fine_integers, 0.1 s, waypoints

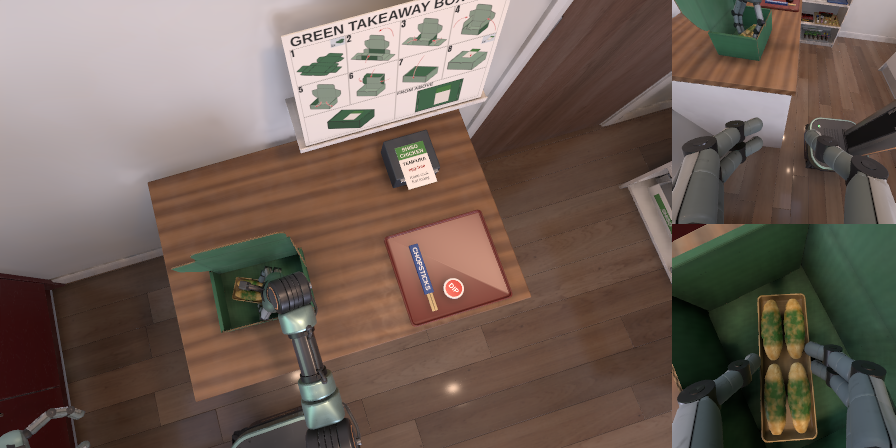R 639 -192 34, 16 33 -93, 89 -45 0, 50, tips 0 -34 146, 12 31 146, -12 36 147. L 472 241 152, 2 -73 -69, -100 -5 3, 46, tips 0 32 146, 12 -31 147, -12 -31 147. Base. Camera 523 -343 1147, 20 -6 -98, -31 -95 0
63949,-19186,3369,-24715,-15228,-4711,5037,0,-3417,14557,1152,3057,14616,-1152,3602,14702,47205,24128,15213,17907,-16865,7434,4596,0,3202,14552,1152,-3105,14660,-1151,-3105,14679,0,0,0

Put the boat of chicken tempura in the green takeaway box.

63933,-19135,2728,-24729,-15224,-4710,3557,0,-3369,14555,1152,3058,14615,-1152,3557,14702,47167,24100,15222,17883,-16857,7480,4546,0,3113,14507,1151,-3086,14703,-1151,-3070,14674,-19,11,1
